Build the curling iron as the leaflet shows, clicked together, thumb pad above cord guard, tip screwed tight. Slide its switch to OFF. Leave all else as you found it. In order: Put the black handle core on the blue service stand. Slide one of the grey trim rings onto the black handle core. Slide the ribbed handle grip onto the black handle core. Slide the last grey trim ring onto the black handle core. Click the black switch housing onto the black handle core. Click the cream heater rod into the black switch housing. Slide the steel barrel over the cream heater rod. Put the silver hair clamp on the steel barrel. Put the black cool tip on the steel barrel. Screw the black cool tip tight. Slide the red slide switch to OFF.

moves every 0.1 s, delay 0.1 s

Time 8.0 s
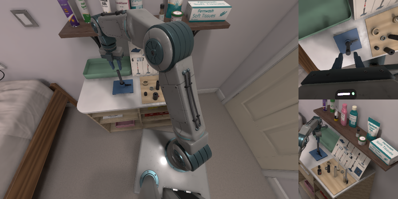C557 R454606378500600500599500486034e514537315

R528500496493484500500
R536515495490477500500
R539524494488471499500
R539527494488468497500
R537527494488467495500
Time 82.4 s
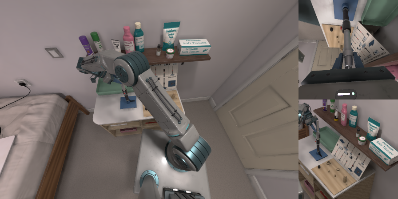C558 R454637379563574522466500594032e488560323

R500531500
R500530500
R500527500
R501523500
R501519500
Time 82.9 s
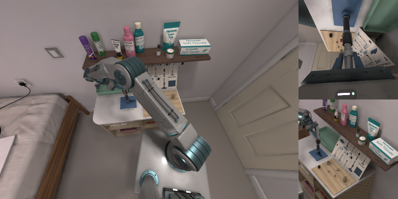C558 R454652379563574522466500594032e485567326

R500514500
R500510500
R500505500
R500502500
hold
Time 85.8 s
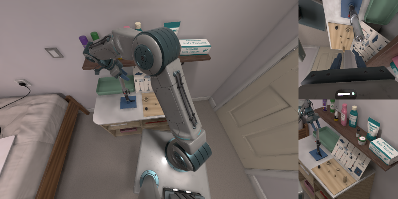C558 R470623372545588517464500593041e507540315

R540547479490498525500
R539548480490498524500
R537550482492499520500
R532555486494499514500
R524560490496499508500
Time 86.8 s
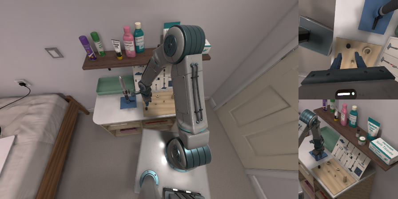C558 R496683359500600500462500592041e528544330

R500532500
R500521500
R501510500
hold
hold
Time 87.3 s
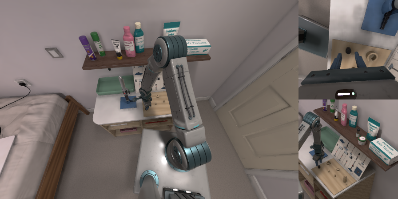C558 R496695359500600500462500592041e520555338

hold
R500514501
R500528501500500499500
R500529501
R500521500
R501511500
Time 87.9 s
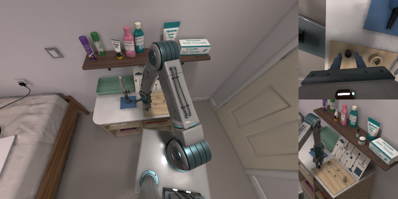C558 R496704360501600500462500592041e516561341

hold
R500500500
R500500499500500500460
hold
hold
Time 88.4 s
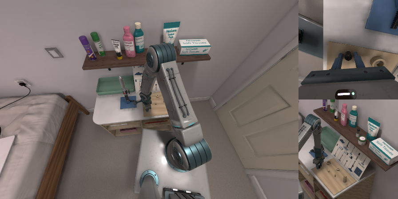C557 R496707360501600500462500592022e514564343

hold
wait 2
R500485500
R500469501
R500451501
R499440501
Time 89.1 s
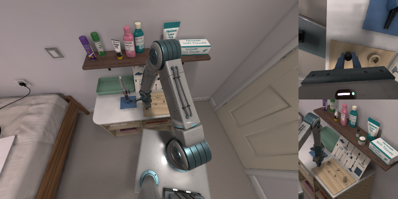C557 R496698360501600500462500592022e517559340

R494434503500497500500
R488434505499493500500
R480437508499486500500
R475440511499479500500
R472444512500472500500
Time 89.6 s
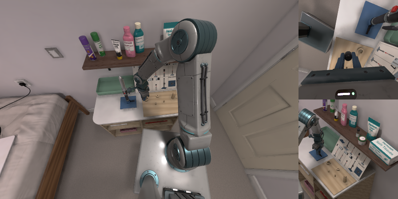C558 R490664362500600500448500586022e532539326

R470449513500467500500
R471454513499465500500
R472457513499464500500
R473458512500464501500
R473457512500465501500
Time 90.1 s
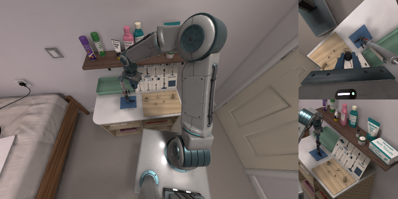C558 R475638369501600500408501540022e535536322

R472456512500465500500
R472456513500466500500
R472459512500470500500
R475465511500475500500
R477477510500481500500
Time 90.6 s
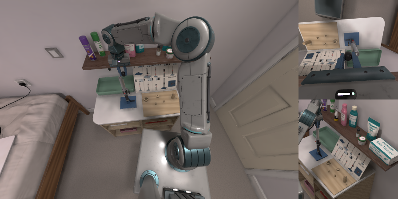C558 R460615375500600500402500481022e533540326

R480489509500487500500
R487503506500493500500
R493513503
R498511501
hold
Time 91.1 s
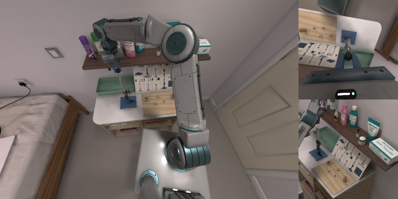C558 R453614379501600500406500465022e527545331

hold
hold
R500508499500500501500
R501516499
R501517500
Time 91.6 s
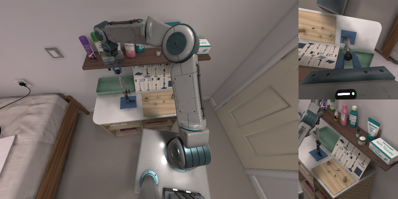C557 R453617378500600500406500465022e527546332

R500513500
R500508500
R500505500
R501505500
R501506500
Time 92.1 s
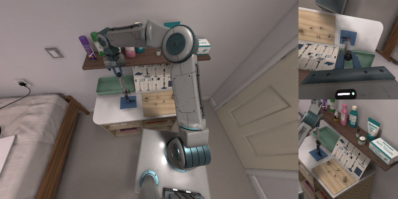C558 R453622378500600500406500465022e527547333

R501506500
R500504500
hold
hold
hold
R500501500500523500500
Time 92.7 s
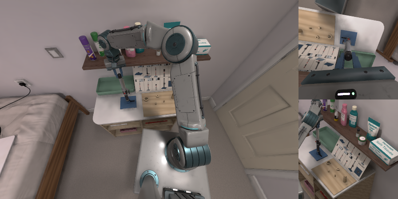C557 R453624378500600500406500465022e527547333

R500501500500546500500
R500501499500555500500
R500501500500556500500
R500501500500556500500
R500501500500556500500
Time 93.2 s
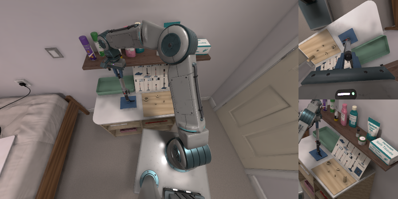C557 R453624378500600500407500537022e523544329

R500501500500556500500
R500501500500556500500
R500501500500556500500
R500501500500556500500
R500501500500556500500
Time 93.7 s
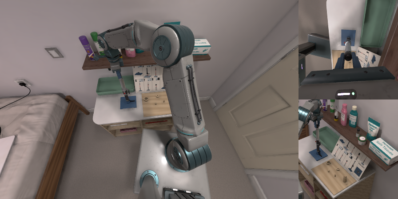C557 R453624378500600500485500599022e518541323

R500501500499556500500
R500501500499556500500
R500501499500556500500
R500501499500556500500
R500501500500556500500
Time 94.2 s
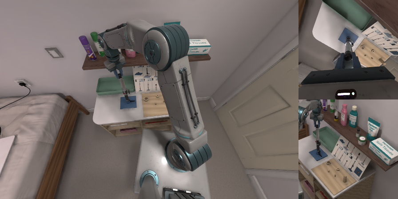C558 R453624378500600500578500563022e512540319

R500502500499556500500
R500502500500556500500
R500502500500556500500
R500502500500556500500
R500502500500556500500
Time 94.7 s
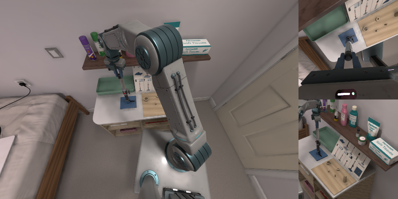C557 R453624378500600500594500465022e507539314

R500502499500553500500
R500502499500540500500
R500502500500526500500
R500502500500520500500
R500502500500519500500
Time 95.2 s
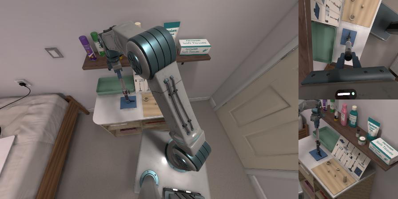C557 R453624378499600500538500408022e503539311

R500502500500518500500
R500502500500520500500
R500502500500533500500
R500502500500544500500
R500502499500532500500
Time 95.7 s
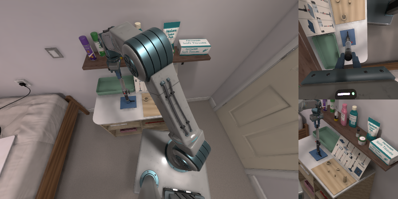C557 R453624378499600500496500400022e501539309

hold
hold
hold
R500502500500478500512
R500502500500457499500
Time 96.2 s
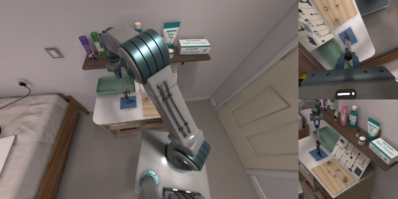C557 R453624378499600500468500405022e500540308

R501501500500448499500
R500500500500447500500
R500499500500447500500
R500500500500448500500
R500500500500448500500
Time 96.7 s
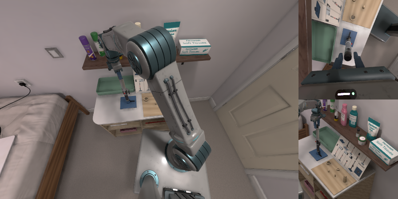C558 R453625378500600500553500415034e504539312

R500500500500448500500
R500500500500448500500
R501500500501449500500
R501500500501449500500
R500499500500448500500
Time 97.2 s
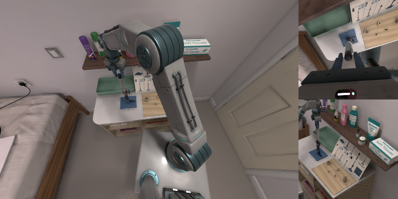C558 R453625378499600501600501495034e509539315

R500500500500448499500
R500500500501448499500
R500500500500448500500
R500500500500448500500
R501500501500448500500
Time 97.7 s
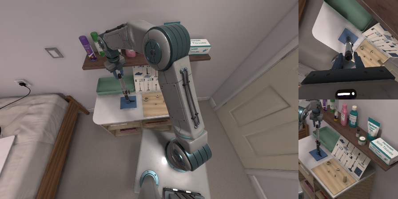C557 R453625378499600501561500579034e514540320

R500499499501448500500
R500499500501448500500
R500500500501448499500
R500501500500449499500
R500500500500449500500
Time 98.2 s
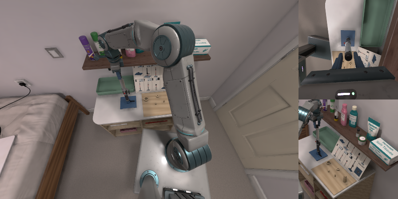C558 R453624378499600501469499595034e519541324

R501500500500448500500
R501500500501448500500
R500500500501448500500
R500500500500448500500
R500500500500448500500
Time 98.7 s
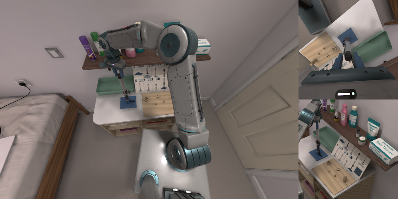C557 R453625378499600501404499529034e524544329

R500500500501456500466
R500500499500493500500
R500500500500532500500
R500500500500552500500
R500500499499556500500
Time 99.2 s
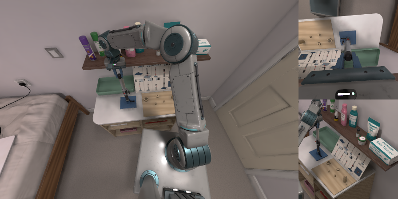C558 R453625378499600500400499496023e525545331

R500500500499556501500
R500500500500556501500
R500500500500556500500
R500500500499556500500
R500500500499556501500
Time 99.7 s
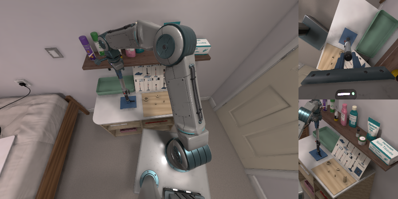C557 R453625378499600501446499584023e520542325

R500500500500556501500
R500500500500556500500
R500500500499556500500
R501500500499556501500
R501500499499556501500
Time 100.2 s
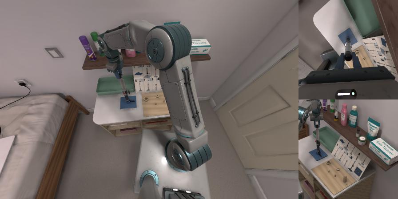C558 R453625378500600501545499589023e514540320

R500500499499556500500
R499500500499556500500
R500501500500556501500
R500501499500556501500
R500501499499556501500
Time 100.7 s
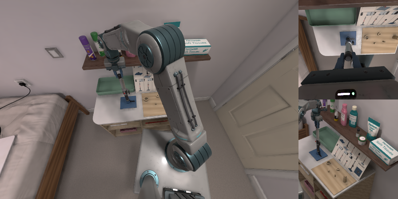C558 R453625378500600501600500506023e509539315

R500501500499555501500
R500501500500555501500
R500501500500556500500
R500501500500556500500
R500501500500556501500
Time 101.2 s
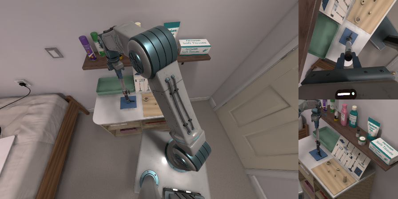C557 R453625378500600500556500417023e504539311

R500501500500556501500
R500501500500552500500
R500501500500533500500
hold
R501501500500502500500
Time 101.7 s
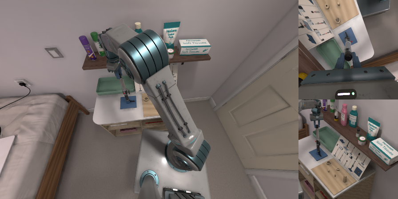C557 R453625378500600500470500405023e499540308

hold
hold
R500501500500478500511
R500501500500456500500
R501500500500448500500
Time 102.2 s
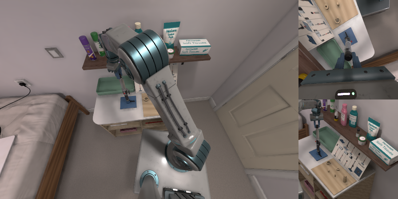C557 R453625378499600500479500402031e499540308

R501499500500448500500
R500499500500448500500
R500500500500448500500
R500500500500448500500
R500500500501448500500
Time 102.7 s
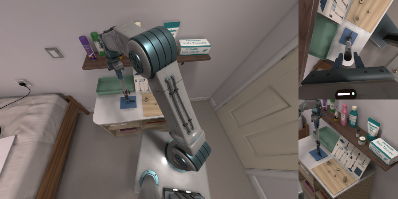C558 R453625378500600500568500427034e505539312

R500500501501448500500
R500500500500448499500
R501500500500448499500
R500500500500448500500
R500499500500448500500
